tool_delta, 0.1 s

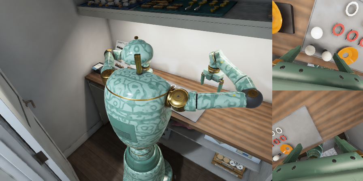R 405 685 824, -1 100 -2, 56 -1 -83, 110. L 1 823 1138, -2 100 0, 83 2 -56, 110. Base. Camera 1772, -7 63 78, 99 10 0

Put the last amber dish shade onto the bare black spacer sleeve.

R500500500500500500500 L484551500500500506500 B500500500
